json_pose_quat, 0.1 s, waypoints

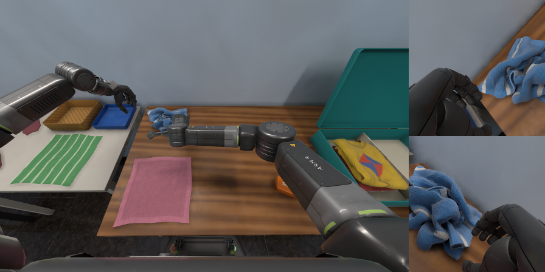R 560 127 72, 33 4 -94, 93 12 34, 40, tips 14 20 124, 21 75 125, 4 75 125, -13 75 122, -28 76 110. L 593 345 182, 0 0 -100, -97 26 0, 40, tips 15 -19 125, 21 -74 125, 4 -74 125, -13 -75 122, -28 -77 110. Base. Head 0 48. Camera 102 3 589, 62 0 -78, 0 -100 0
{"right": {"position": [0.560, 0.127, 0.072], "rotation": [0.115, 0.653, 0.738, 0.126], "gripper": 0.040, "thumb": [0.014, 0.020, 0.124], "index": [0.021, 0.075, 0.125], "middle": [0.004, 0.075, 0.125], "ring": [-0.013, 0.075, 0.122], "little": [-0.028, 0.076, 0.110]}, "left": {"position": [0.593, 0.345, 0.182], "rotation": [0.002, 0.610, -0.792, 0.001], "gripper": 0.040, "thumb": [0.015, -0.019, 0.125], "index": [0.021, -0.074, 0.125], "middle": [0.004, -0.074, 0.125], "ring": [-0.013, -0.075, 0.122], "little": [-0.028, -0.077, 0.110]}, "base": [0.000, 0.000, 0.000], "head": [0.001, 0.837]}

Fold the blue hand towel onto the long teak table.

{"right": {"position": [0.564, 0.134, 0.061], "rotation": [0.135, 0.662, 0.722, 0.146], "gripper": 0.047, "thumb": [0.015, 0.015, 0.124], "index": [0.021, 0.079, 0.125], "middle": [0.004, 0.079, 0.125], "ring": [-0.013, 0.079, 0.122], "little": [-0.028, 0.082, 0.109]}, "left": {"position": [0.593, 0.344, 0.182], "rotation": [0.000, 0.609, -0.793, 0.003], "index": [0.021, -0.075, 0.125]}, "base": [0.000, 0.001, 0.000], "head": [0.012, 0.827]}
